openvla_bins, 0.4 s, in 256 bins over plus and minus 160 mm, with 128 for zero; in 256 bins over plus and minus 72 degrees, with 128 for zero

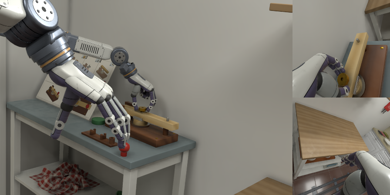R -102 67 718, -8 97 24, 100 8 3, 96, tips 15 -12 123, 21 106 124, 4 106 125, -13 107 122, -28 104 102. L -16 40 1596, -9 97 24, -99 -7 -8, 32, tips 15 -24 125, 23 -71 125, 6 -71 125, -10 -42 56, -22 -42 51. Base. Camera 1409, 8 -97 -24

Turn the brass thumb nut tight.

128 128 128 128 128 128 255 128 128 128 128 128 128 128 128 128 128 128 128 128 128 128 128 127 129 133 72 114 92 128 129 128 129 127 129 128 128 128 128 130 133 128 129 132 128 128 128
